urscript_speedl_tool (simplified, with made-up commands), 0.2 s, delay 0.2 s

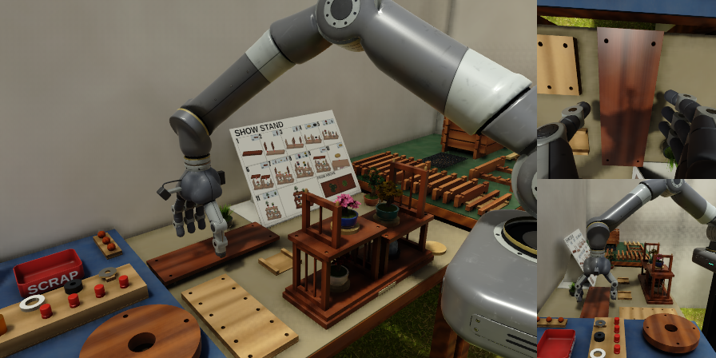R -167 458 841, 0 100 0, -61 0 79, 121, tips 0 -73 176, 30 71 178, 0 71 178, -30 71 178. Base. Camera 524, -1 35 94, 100 3 0

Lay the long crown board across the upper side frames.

speedl(in_tool([0.006, -0.003, 0.078, 0.00, 0.00, 0.02]), a=5)
rq_move(52)
set_thumb([0.000, 0.000, 0.000])
set_index([0.000, 0.000, 0.000])
set_middle([0.000, 0.000, 0.000])
set_ring([0.000, 0.000, 0.000])
set_base([0.000, 0.000, 0.00])
